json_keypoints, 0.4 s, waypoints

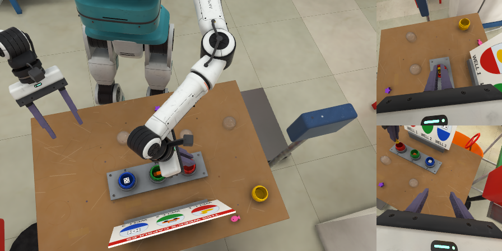R 510 -92 141, 43 34 -84, 62 -78 0, 71. L 563 278 83, -15 48 -87, 95 30 0, 10. Base. Camera 835 212 925, -42 6 -91, -5 99 9
{"right": {"points": [458.4, -132.7, 241.5, 481.6, -56.8, 140.7, 538.0, -128.0, 141.0]}, "left": {"points": [580.9, 220.4, 186.6, 577.3, 282.2, 82.7, 548.9, 273.3, 82.7]}, "base": [0.0, 0.0, 0.000]}

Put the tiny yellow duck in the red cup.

{"right": {"points": [458.3, -132.7, 241.6, 481.5, -56.8, 140.8, 537.9, -128.1, 141.1]}, "left": {"points": [582.0, 226.5, 180.8, 576.3, 288.1, 77.1, 549.9, 279.3, 77.0]}, "base": [-0.2, 0.0, 0.000]}
